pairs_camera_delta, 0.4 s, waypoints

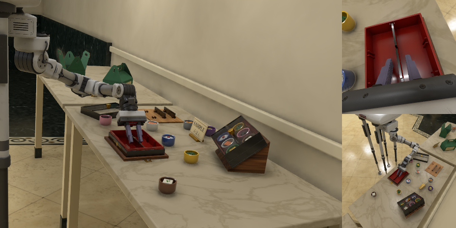R -139 103 1560, 22 88 -41, -90 1 -44, 30. Base. Camera 543, 11 -96 -25

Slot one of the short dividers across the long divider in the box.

position x=+7 y=-44 z=-1 rotation rx=+0.3 ry=-3.3 rz=-0.9 | base forward=+0 left=+0 turn_left=+0.0
